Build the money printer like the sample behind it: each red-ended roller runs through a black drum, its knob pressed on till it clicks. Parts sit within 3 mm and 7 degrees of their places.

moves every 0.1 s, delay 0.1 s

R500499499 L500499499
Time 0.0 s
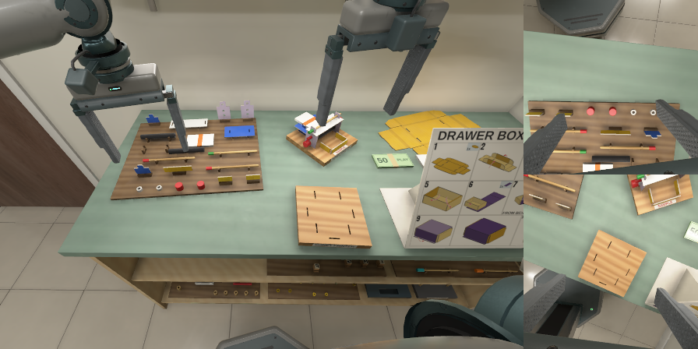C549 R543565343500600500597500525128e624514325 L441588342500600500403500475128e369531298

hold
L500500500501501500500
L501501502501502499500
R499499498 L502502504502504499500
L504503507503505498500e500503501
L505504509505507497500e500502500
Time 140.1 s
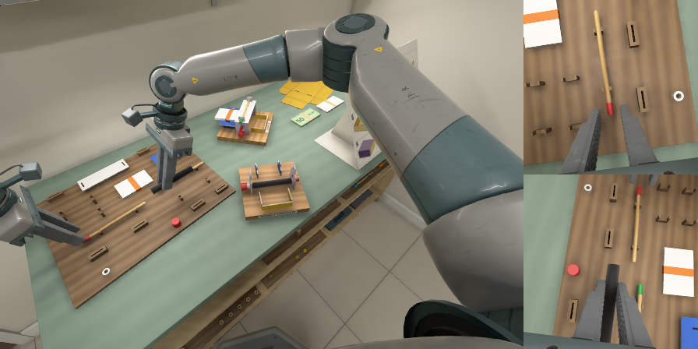C549 R439621347472593476433499574017e542542356 L389633316515598514570500429028e335551235

R573478509499503499500
R573479508e570485495
R574482508500503500500
R575487508500503500500
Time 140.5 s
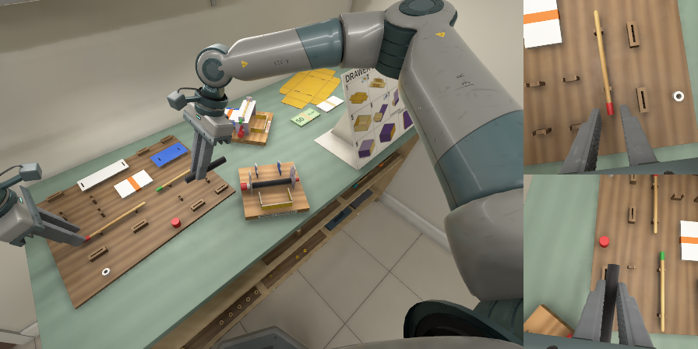C549 R461614350471593476435499576017e564536357 L389633316515598514570500429028e335551235

R575492508499503500500
R574498508499503499500
R570504508
R560512507500502499500
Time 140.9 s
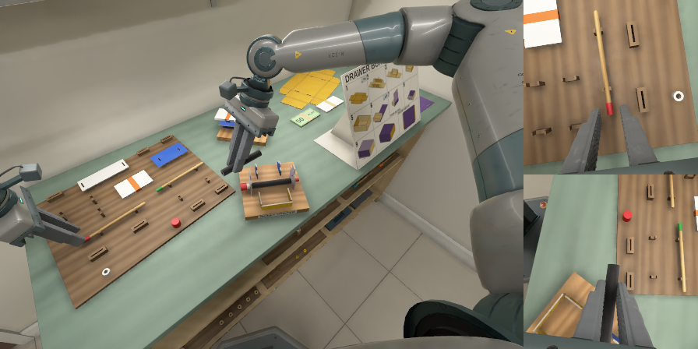C549 R485611353470593477438499579017e587535353 L389633316515598515570500429028e335551235

R547518505
R529522503
R515522501
R506516500
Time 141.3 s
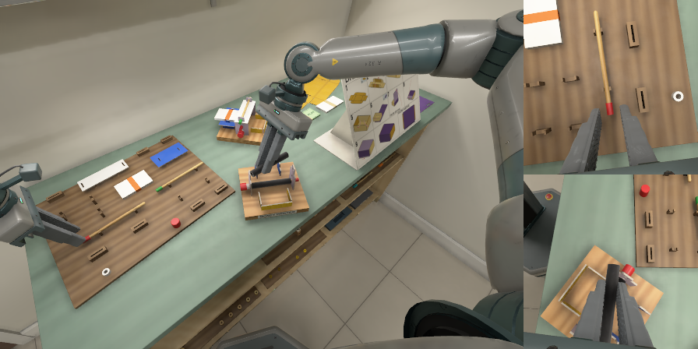C549 R501616356470593478439500580017e602539348 L389633316515598515570500429028e335551235

hold
hold
hold
hold
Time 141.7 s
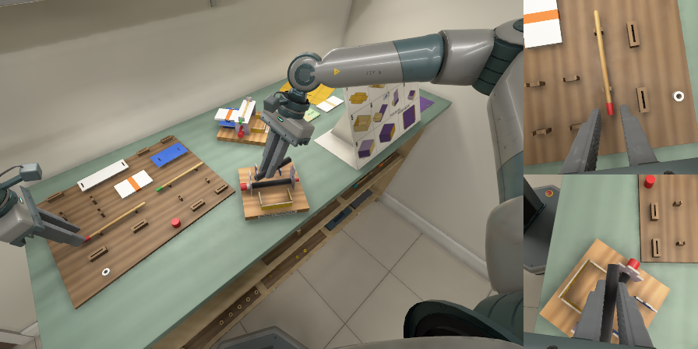C549 R502620356470593478439500580017e603541348 L389633316515598514570500429028e335551235

hold
hold
R500500499
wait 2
L501506500
L501513500
L500519500
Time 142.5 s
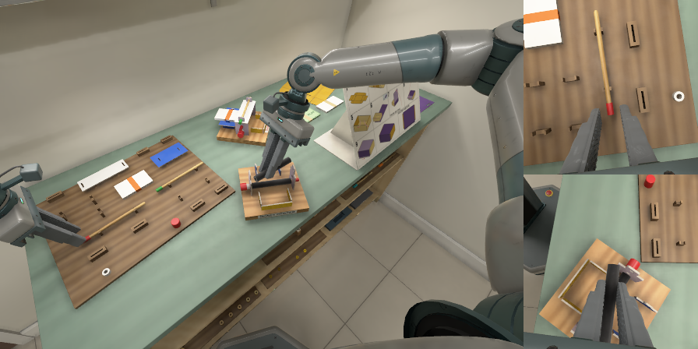C549 R502620356470593478439500580017e602541348 L389634316515598514570500429028e335551235

L500520500
L500515500
hold
hold
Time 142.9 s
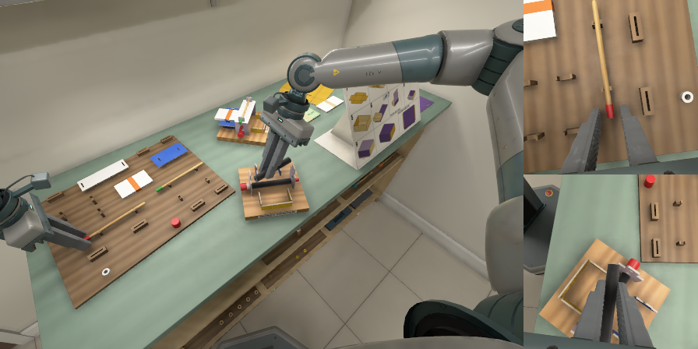C549 R502620356470593478439500580017e603541348 L389640316515598514570500429028e335553236

L501500499501500500472
hold
hold
hold
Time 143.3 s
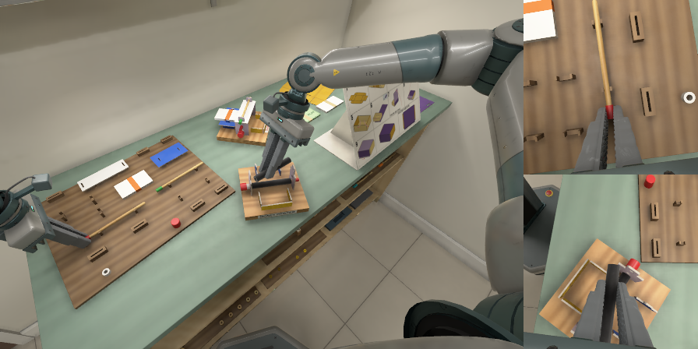C549 R502620356470593478439500580017e602541348 L389640316515598515570500429009e335554236

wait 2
L501490499
L503482500
L512474505500503500500
L524472512500507500500
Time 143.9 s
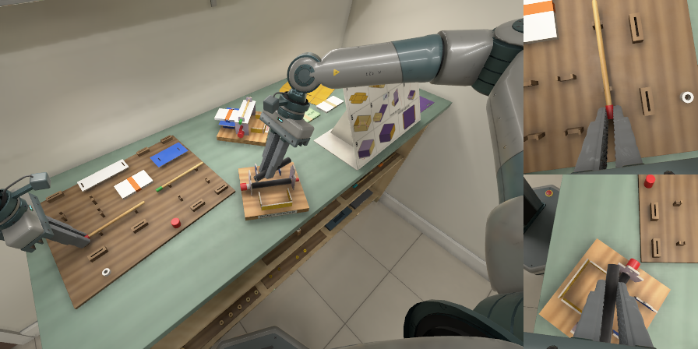C549 R502620356470593478439500580017e603541348 L389638316515598515570500429009e335553235

L540474521500511500500
Re499501500 L553478528500515500500e514489561
L562481532500517500500e520488570
L565482533500518500500e526488574
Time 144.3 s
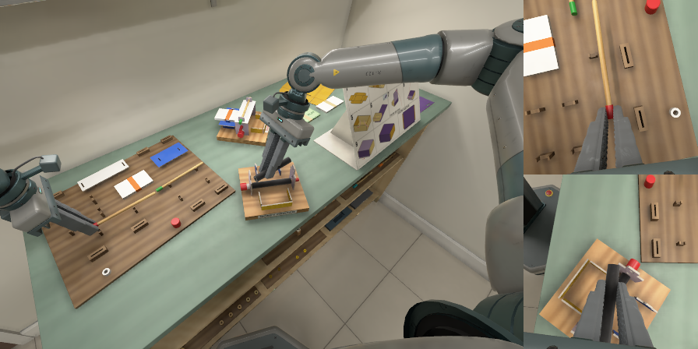C549 R502620356471593478439500580017e602541348 L399630322516598514563500422009e337551246

L566482534500518500500e530489573
L566483534500518500500e534490571
Re499498501 L566485534500518500500e539492569
L566488534501518500500e541495566
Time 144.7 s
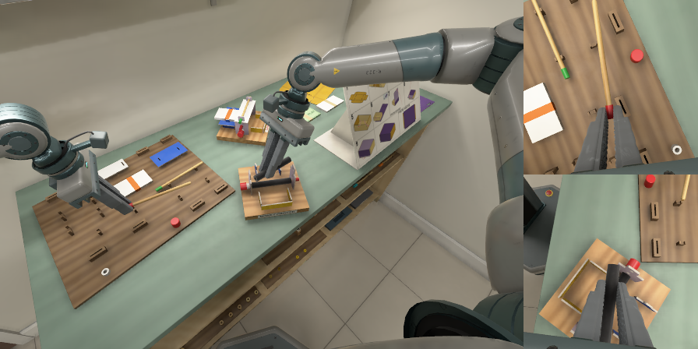C549 R502620356471593478439500580017e602540347 L419624333518598509546500411009e345546269

L565493533501518500500e543497562
L562500531501518499500e546502558
L552509526500515499500
L540517520500511499500
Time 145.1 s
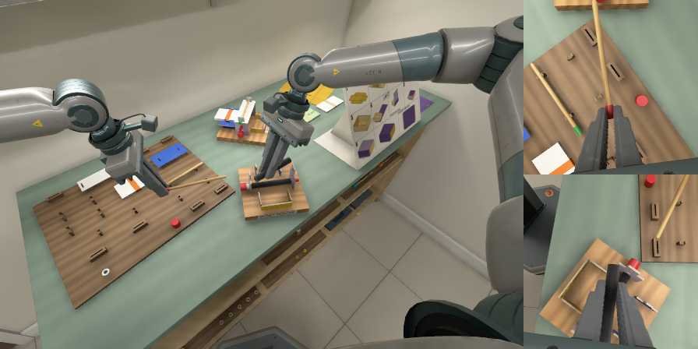C549 R502620355470593478439500580017e602540347 L439623343520598506528500404009e358545289

L524522512501507500500
L511522505
L504516501
R499499499500501500500
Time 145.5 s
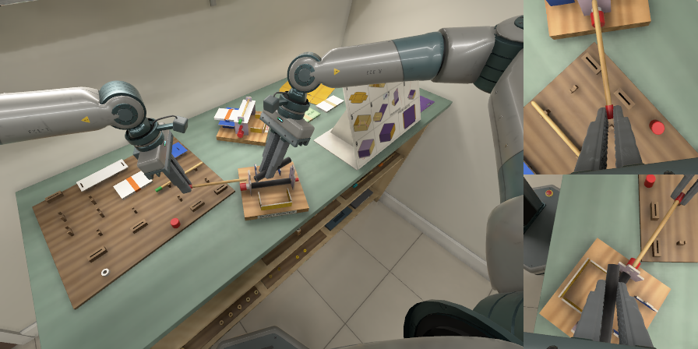C549 R502620355470593478439500580017e602539347 L449629349520598503517500402009e367548298

hold
hold
R500499499
hold
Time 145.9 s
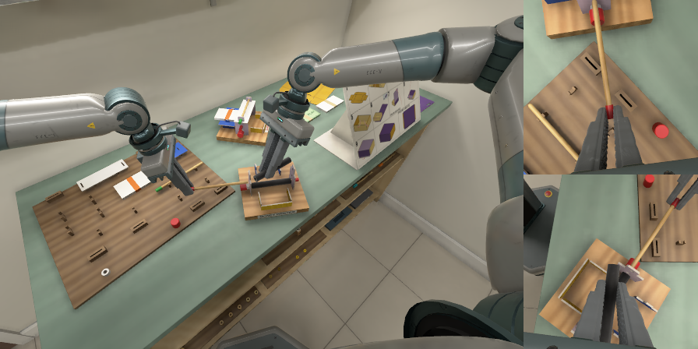C549 R502620355470593478440500580017e602540347 L450631349520598504517500401009e367550299

hold
L499499499
L498499498
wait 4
R499507499 L501499500
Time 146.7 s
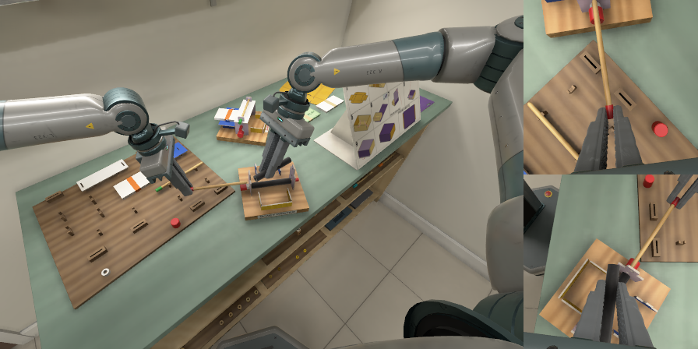C549 R502620355470593478440500580017e602539347 L449631349520598504517500401009e367550298

R499514499500502500500 L503499500
R498519499
R499519499500503500500
R501514499
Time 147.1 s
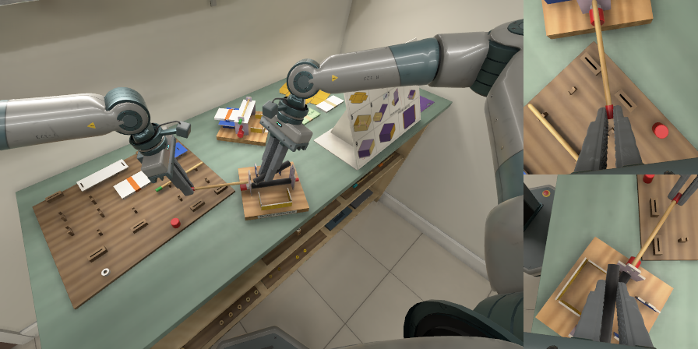C549 R502624355470593478441500581017e602541348 L450631349520598504517500401009e367550299

R502508500
R503504499
R501501499500501500500
R499501499500504500500
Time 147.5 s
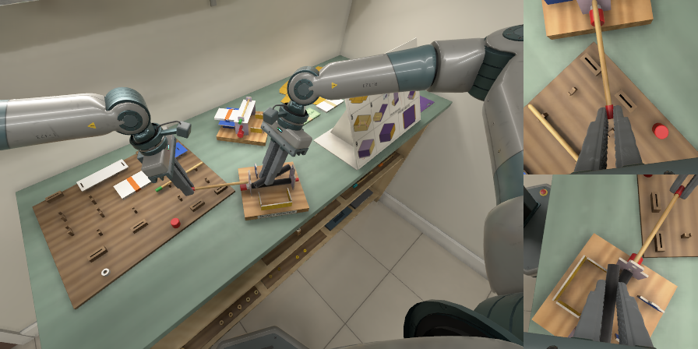C549 R502627356469593479443500582017e602543348 L450631349520598504517500401009e367550299

R496502500500508500500
R496503502500515500500
R496504503500521500500
R497504504500525500500
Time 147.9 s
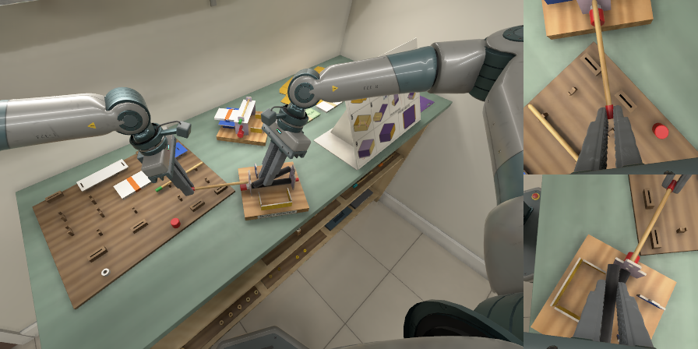C549 R501628356468593482451500587017e602543347 L450631349520598504517500401009e367550299

R498504504501526500500
R498503504501522500500
R499502502500517501500
R499501501500510501500
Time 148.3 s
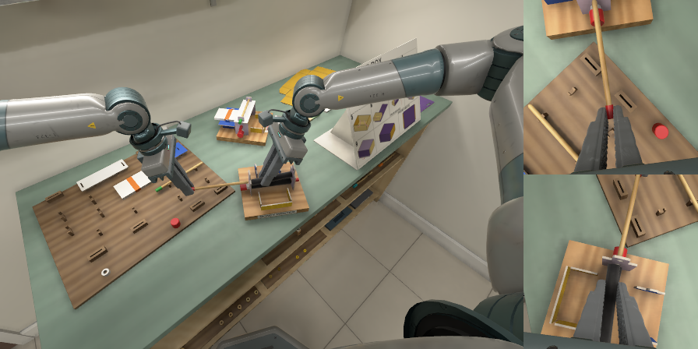C549 R500630358464593491476500597017e604543346 L450631349520598504517500401009e367550299

hold
R500500500500502500500
R500499499
hold
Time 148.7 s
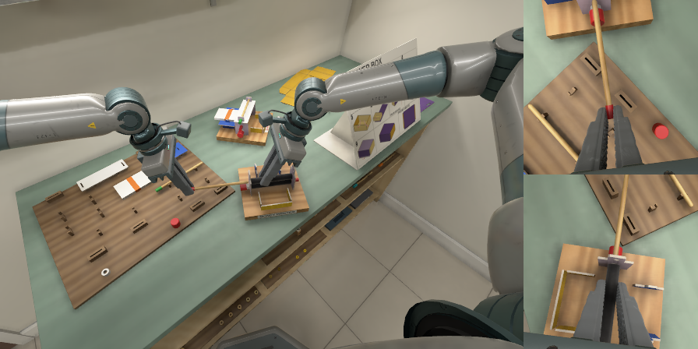C549 R500630358463593493482500598017e605543346 L450631349520598504517500401009e367550299

hold
L501499499
L503499500
L505499500500500499500
L506500500
L507500500
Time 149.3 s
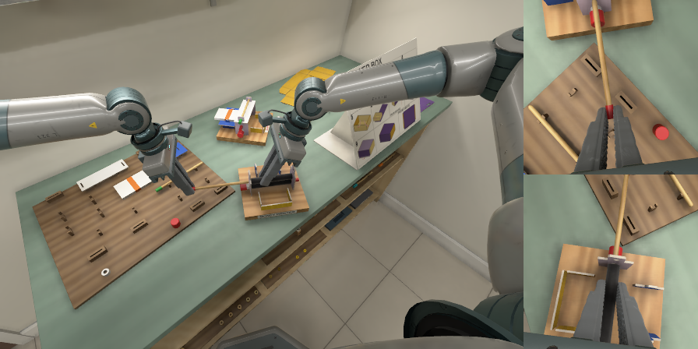C549 R500630358463593493482500598017e605543346 L451631349521598504517500401009e368550299

L507499500
L506499500
hold
hold
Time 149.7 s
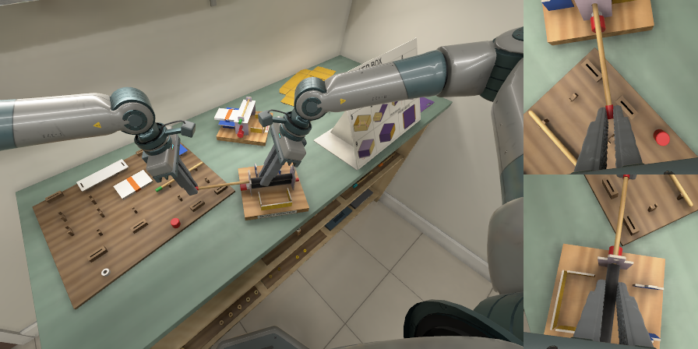C549 R500630358463593493482500598017e605543346 L453631350521598504517500401009e369550300

hold
hold
L507499500
L516499502
L527499503
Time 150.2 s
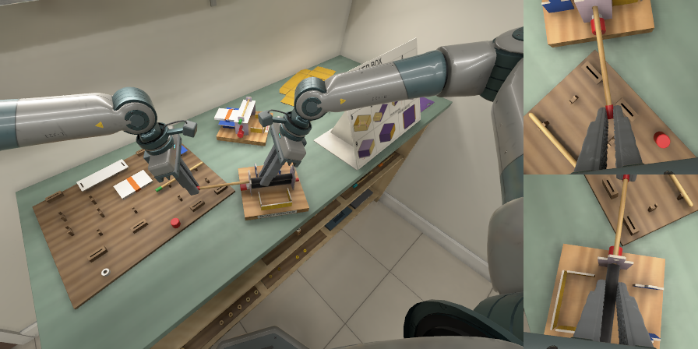C549 R500630358463593493482500598017e605543346 L454631350521598504517500401009e369550301

L534499505
L539499505500500500500e532499524
L540499506
L540499506
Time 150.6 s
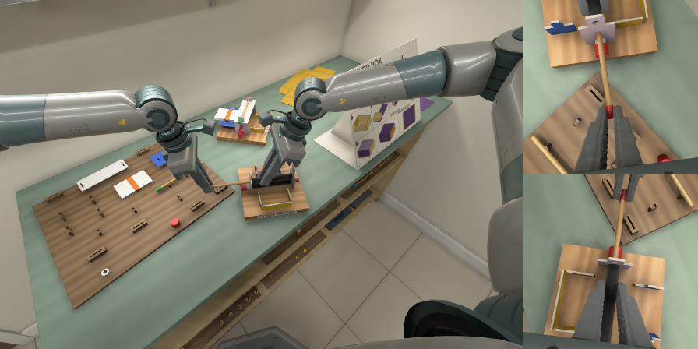C549 R500630358463593493482500598017e605543346 L465631352521598503517500401009e376551306

L539499505
L533499505
L527499503
L519499502
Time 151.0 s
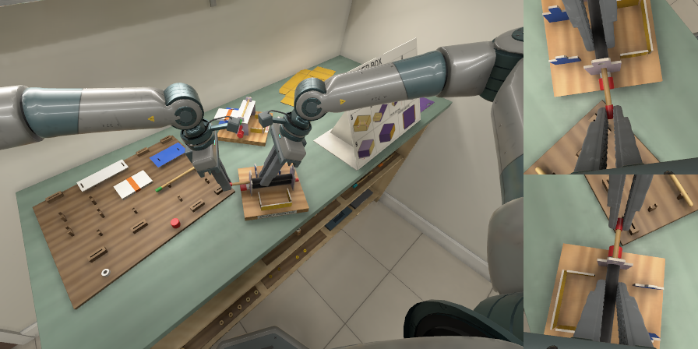C549 R500631358463593493482500598017e605543346 L476631354521598503517500402009e386551313

L514499501
L511499501
L511499501
L512499501
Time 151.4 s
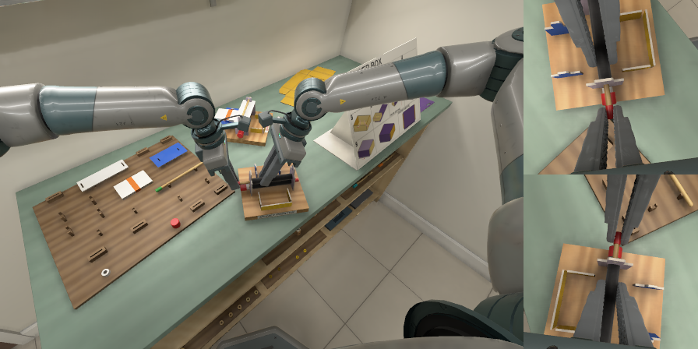C549 R500631358463593493482500598017e605543346 L481631354521598503517500402009e391551316

L513499501
L513499501
L512499501
L508499500
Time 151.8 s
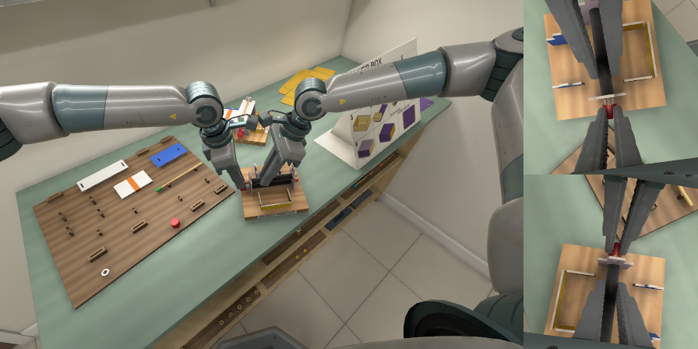C549 R500631358463593493482500598017e605543346 L485631355521598503517500402009e394551317

hold
L502499499
hold
L500499499
hold
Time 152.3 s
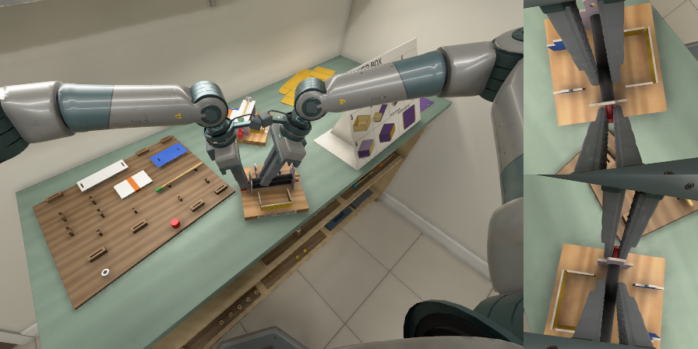C549 R500631358463593493482500598017e605543346 L487631355521598504517500402009e396551318

R499499499500500500510 L499499499500500500510
R499499499500500500509 L499499499500500500509
hold
hold
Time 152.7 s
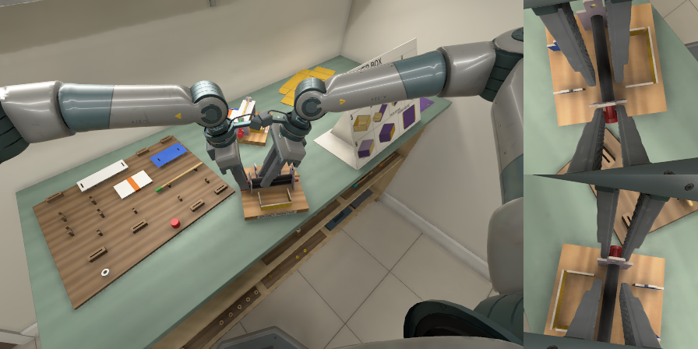C549 R500631358463593493482500598026e605543346 L487631356521598503517500402018e396551318

L500495499
L500487499
R500495499 L500476499
R500487499 L499465499
R499476499e498486499 L494461496
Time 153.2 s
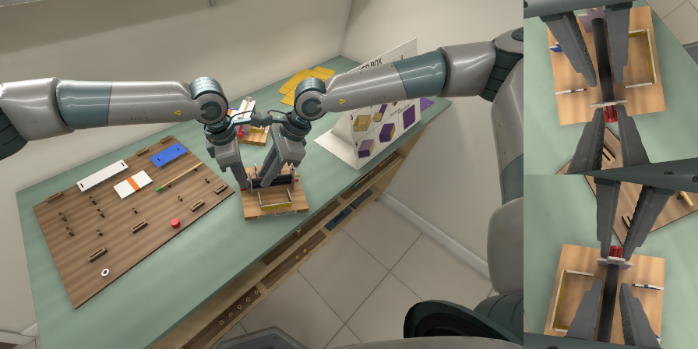C549 R500631358463593493482500598026e605543346 L487628356521598503517500402018e396550318

R499465498501500499500 L486462491e487475492
R492461494504495499500 L472469484
R481463487509487499500 L456478476
R468471478516477499500 L444486470
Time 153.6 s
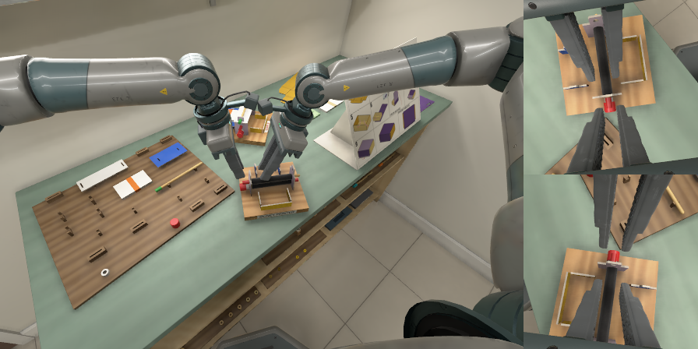C549 R500621358463593494482499598026e605537345 L484617354521598504517500402018e392542316

R456481472521469499500 L438491467
R450489468524464499500 L436493466
R447494466526462499500e441483517 L436495465
R446498465526461499506e436484516 L436497465
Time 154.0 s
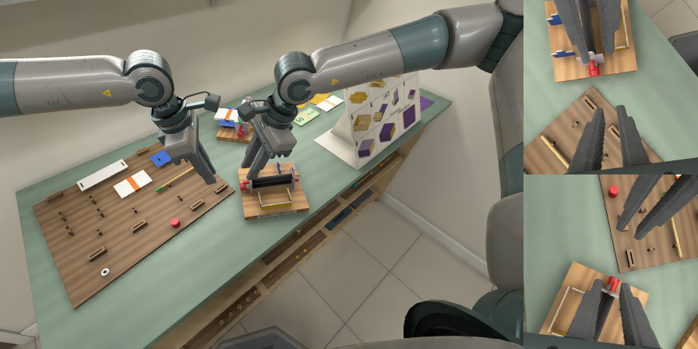C549 R489614351465594502454481587026e595530349 L466613344521598504517500402018e375540305

R446501464527461499500e432487514 L436498465
R445505464526461499500e430493512 L436499465
R445509465526461499500e427498509 L436499465
R445511465526461499500e426501506 L436500465
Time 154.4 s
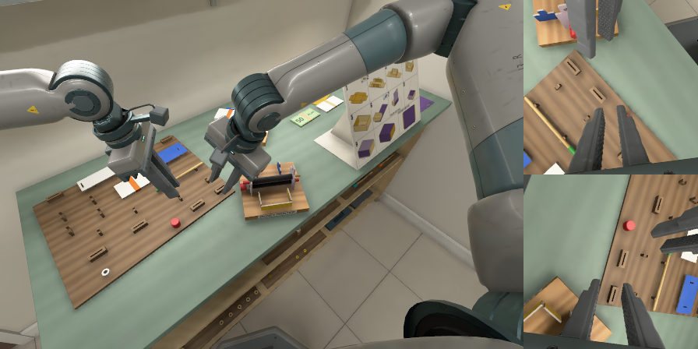C549 R472614340463592514423461551032e574526353 L446612334521598504517500402018e358541288

R445512464526461499500e425503502 L436500465
R445512463526461499500e425504498 L437500465
R445511463527461499500e426504494 L437501465
R445511463527461500500e428504490 L437502465
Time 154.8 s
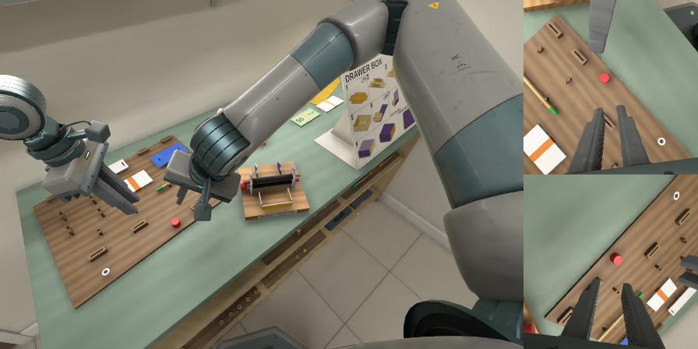C549 R454618329456587522411455502032e550526355 L425613323522598504517500402018e345543267

R445511463527461500500e428503485 L438504466
R445512463526461500500e431502481 L441506467
R446512462526461499500e433501477 L446506470
R446512462526461499500e437502475 L454506475
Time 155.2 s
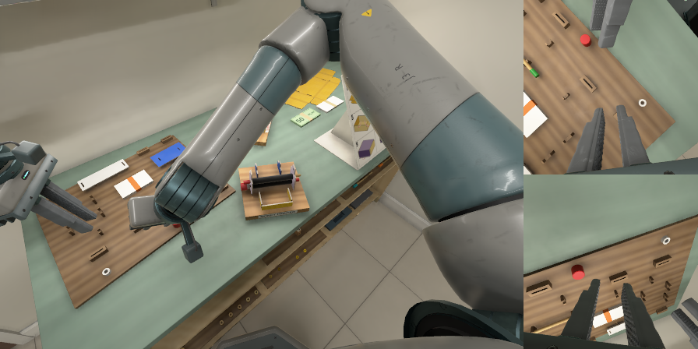C549 R436622318446580526421463452032e526526350 L405614312522598504517500402018e337545244

R446511461526461499500e446514479 L465504481
R448511463525462499500e457528485 L477502487
R453511465523465499500e467537490
R462511472519472500500e478540495
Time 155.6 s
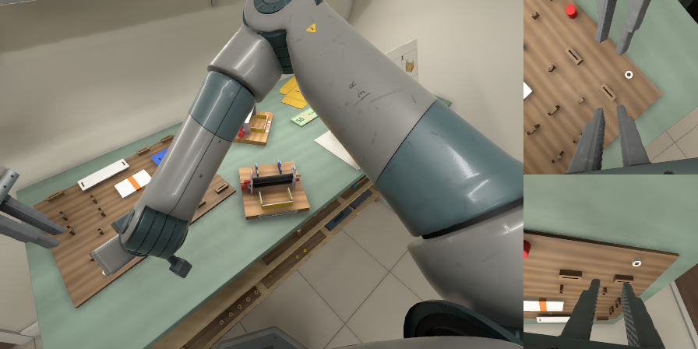C549 R419626306437574523449483415032e508529344 L392616306522598504517500402018e335548230

R475513480513481501500e489542500
R487513489507490501500e497538503 L501499499
hold
hold
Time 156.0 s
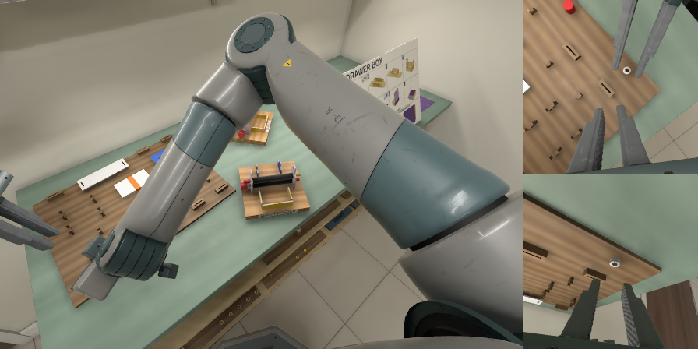C549 R409630298432571519473499404032e502541342 L391615305521598504517500402018e335548229

hold
hold
hold
hold
R501499499 L502499500
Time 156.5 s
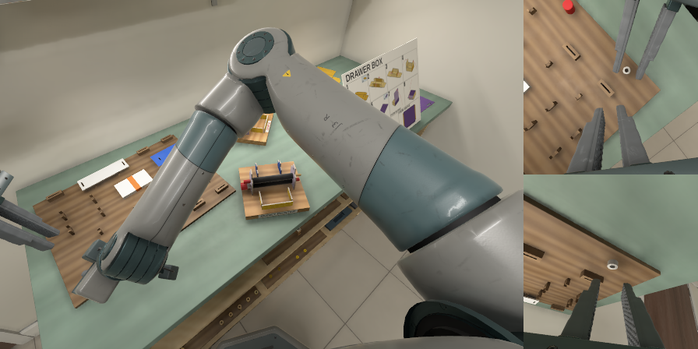C549 R408632298431570518474500404032e503544343 L391616305521598504517500402018e335548229

L503499500
hold
hold
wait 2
R501507500e503515503
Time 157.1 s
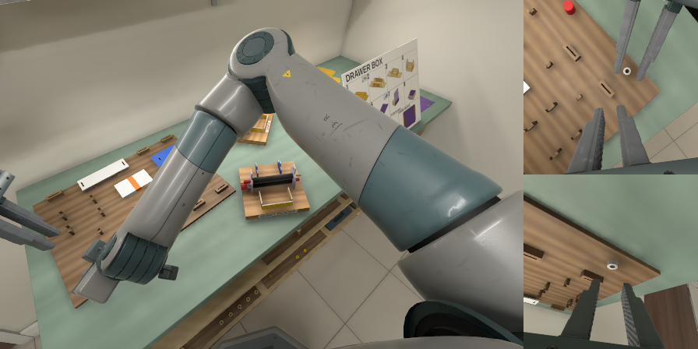C549 R408632298431570518474500404032e503544343 L391616305521598504517500402018e335548229

R501514500e506529505
R501521500e506535504 Le500502501
R501521500501500500500e503530502
R501514500 Le500500500
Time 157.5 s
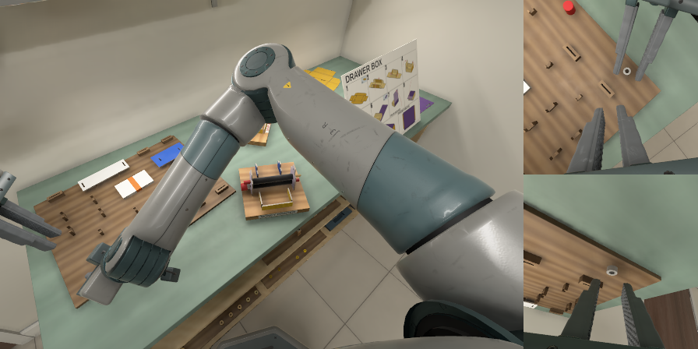C549 R408636298432571518474500404032e504551344 L391616305521598504517500402018e335548229

hold
hold
R502500500500500500477
R501500500
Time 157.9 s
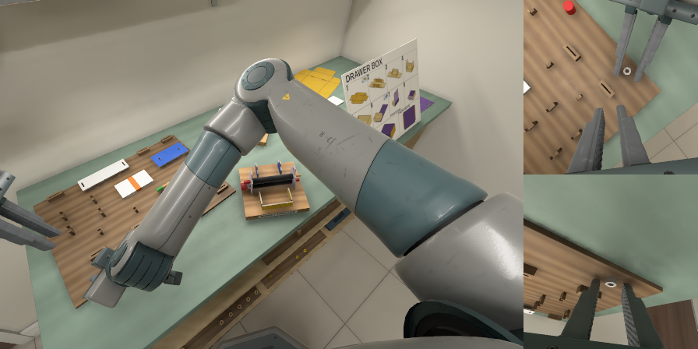C549 R408639298432570519474500403032e504556344 L391616305521598504517500402018e335548229

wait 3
R501500499500500500494
hold
hold
R501491499
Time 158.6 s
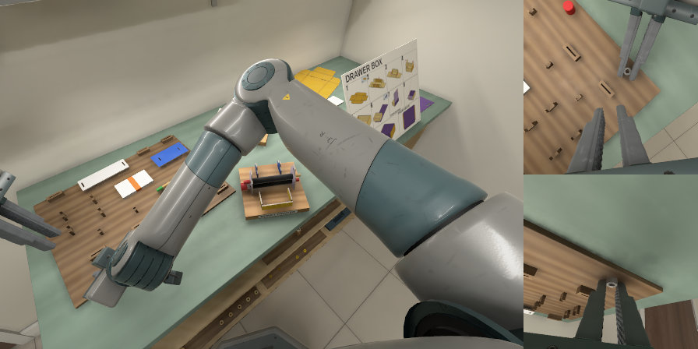C549 R408639298432570519474500404014e504556344 L391616305521598504517500402018e335548229

R503483501499501500500
R513475506495505500500
R526474512489511501500e530488516
R542478521481518501500e550496524
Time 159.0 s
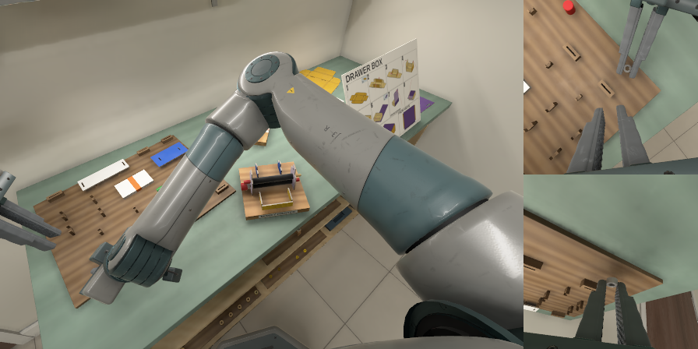C549 R410635299432571519471498404014e506553345 L392616305521598504517500402018e335548229

R555483528475524502500e568506528
R563488533471528501500e580511528
R566489534470529502500e586514523 L501498500
R566490535470530501500e591513519
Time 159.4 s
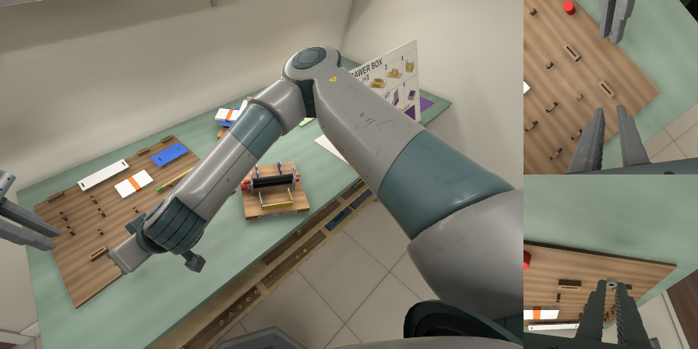C549 R426629308436575516448473419014e524554353 L391616305521598504517500402018e335548229

R565490536470530502500e593511512
R564490538470530501500e594506506
R564490539470529501500e595502499
R564489539470529501500e596499493
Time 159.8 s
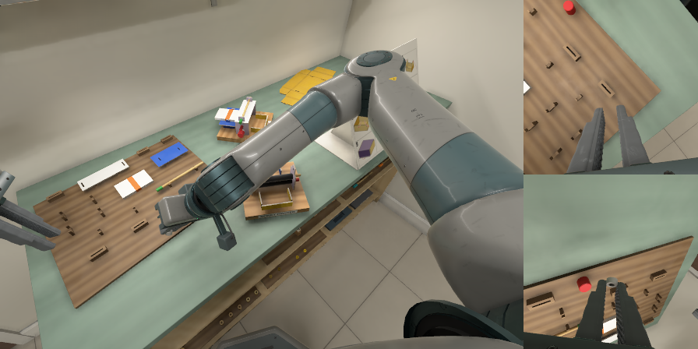C549 R446626320439578511427450453014e553557358 L391616305521598504517500402018e335548229

R563489538470530502500e593495487
R564489536470530502500e591492481
R565488534470530502500e586490475
R567488531469530502500
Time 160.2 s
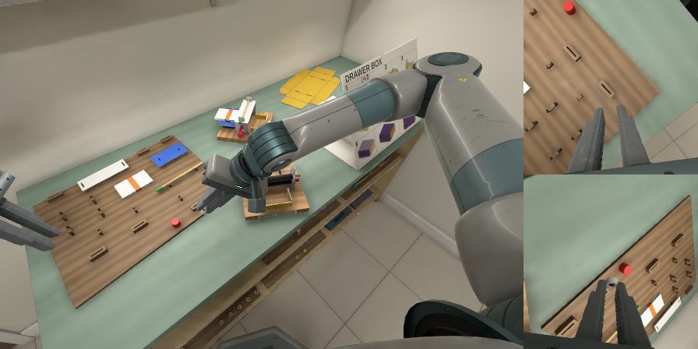C549 R466623332440580504420440497014e583556355 L391616305521598504517500402018e334548229

R568488529469530501500
R569488527469529501500
R569488526470529501500e569496458
R568488526470529502500e563496456
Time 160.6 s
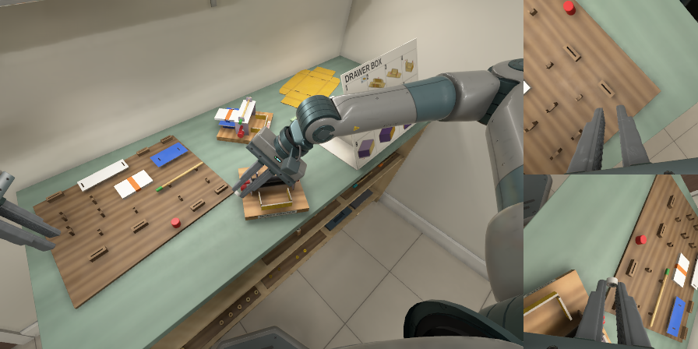C549 R488620342439579497427446543014e610554345 L391616305521598504517500402018e334548229

R567488527470530502500
R566487530470530502500
R566488532469530501500
R565490533469530502500
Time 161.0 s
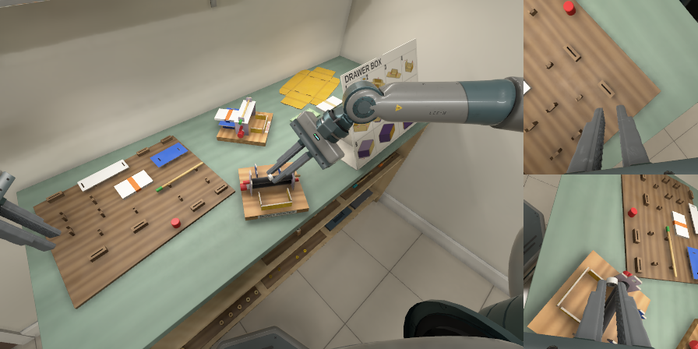C549 R509616352436576491449466579014e630554330 L391616305521598504517500402018e334548229

R563495532470528502500
R552511526475524501500
R539527520482518501500
R523538511489511500500
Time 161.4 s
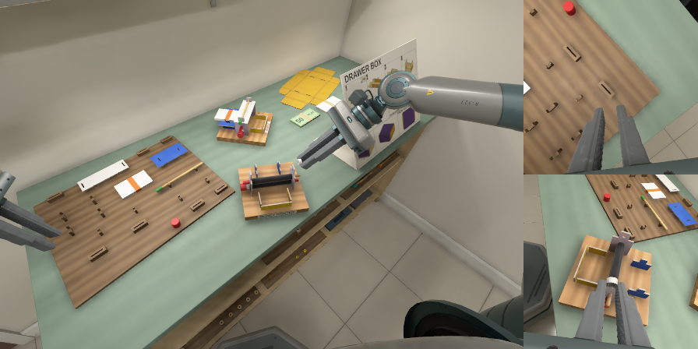C549 R527616362431572488476493597014e640555319 L391616305521598504517500402018e334548229

R511540505
R504535501
R501528499
R501518499e497502504
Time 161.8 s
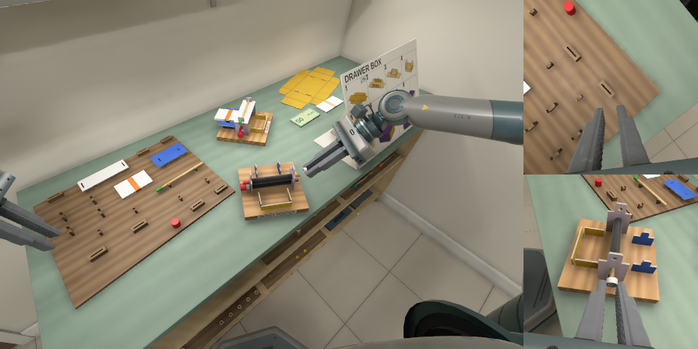C549 R532629364430571487483500598014e641559318 L391616305521598503517500402018e334548229

Re497499504
hold
R500500499
hold
